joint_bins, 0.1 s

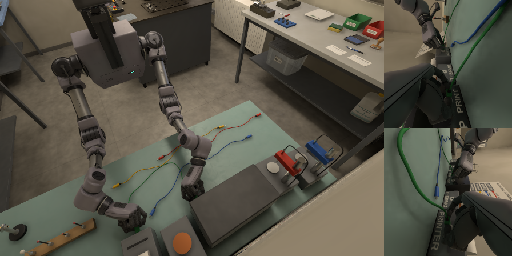R joints 47 3 65 45 -61 -99, 780 -192 39, 77 -1 -64, 16 97 17, 5, tips 15 32 108, 22 60 109, 5 45 62, -12 44 56, -28 40 50. L joints 50 -10 57 36 -54 -101, 793 57 39, 79 -4 -62, -9 98 -18, 5, tips 15 -32 108, 22 -59 109, 5 -45 63, -12 -43 55, -28 -40 51. Torso joints 348. Base. Camera 1012 -42 815, -56 26 -78, 48 88 -5

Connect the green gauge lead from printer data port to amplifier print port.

129 129 126 129 128 127 0 128 128 128 128 128 128 128 128 128 128 128 128 128 128 128 129 128 126 129 129 127 0 128 128 128 128 128 128 128 128 128 128 128 128 128 128 128 128 128 128 128
